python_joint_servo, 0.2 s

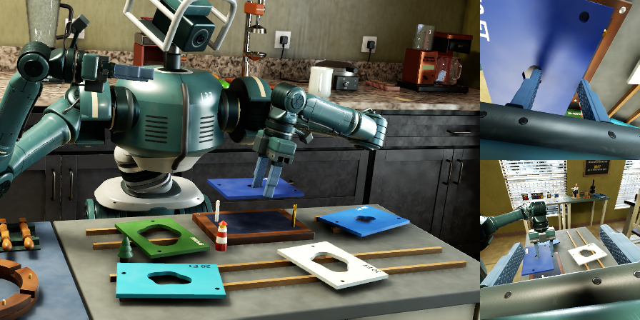R joints 52 47 -1 115 -59 71 -28, 390 -169 351, 20 98 -7, 97 -18 18, 110. L joints 87 45 -68 121 -79 96 167, 367 120 101, 0 -20 -98, 100 0 0, 54. Torso joints 261. Base. Camera 1707 -528 537, -89 39 -25, 38 92 8
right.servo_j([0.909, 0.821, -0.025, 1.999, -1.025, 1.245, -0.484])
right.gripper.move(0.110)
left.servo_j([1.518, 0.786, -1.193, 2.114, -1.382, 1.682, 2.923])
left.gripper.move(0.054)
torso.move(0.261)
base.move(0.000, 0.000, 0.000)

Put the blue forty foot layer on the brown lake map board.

left.servo_j([1.519, 0.738, -1.208, 2.031, -1.409, 1.684, 2.887])
left.gripper.move(0.048)
